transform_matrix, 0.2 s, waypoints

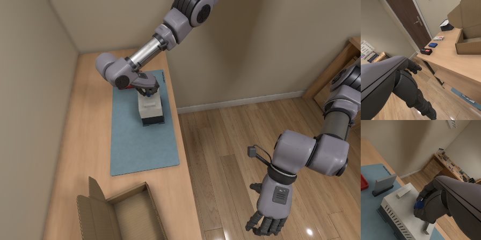R 477 -394 153, 0 0 -100, -92 38 0, 18, tips 15 31 124, 22 64 125, 5 63 125, -12 43 56, -28 40 51. L 599 164 162, 10 -4 -99, -90 -43 -7, 96, tips 15 12 123, 26 -105 124, 5 -106 125, -16 -106 122, -40 -102 103. Base. Camera 782 39 749, -41 -33 -85, -63 77 0
right matrix: -0.382 -0.924 -0.001 0.477 -0.924 0.382 0.000 -0.394 0.000 0.001 -1.000 0.153; gripper: 0.018; thumb: 0.015 0.031 0.124; index: 0.022 0.064 0.125; middle: 0.005 0.063 0.125; ring: -0.012 0.043 0.056; little: -0.028 0.040 0.051
left matrix: 0.429 -0.898 0.097 0.599 -0.900 -0.434 -0.035 0.164 0.074 -0.072 -0.995 0.162; gripper: 0.096; thumb: 0.015 0.012 0.123; index: 0.026 -0.105 0.124; middle: 0.005 -0.106 0.125; ring: -0.016 -0.106 0.122; little: -0.040 -0.102 0.103
base: 0.000 0.000 0.000

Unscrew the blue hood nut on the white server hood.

right matrix: -0.495 -0.869 -0.001 0.477 -0.869 0.495 0.001 -0.393 0.000 0.001 -1.000 0.153; gripper: 0.004; thumb: 0.015 0.032 0.123; index: 0.022 0.063 0.125; ring: -0.012 0.042 0.056; little: -0.027 0.039 0.052
left matrix: 0.430 -0.898 0.097 0.599 -0.900 -0.434 -0.035 0.164 0.074 -0.072 -0.995 0.162
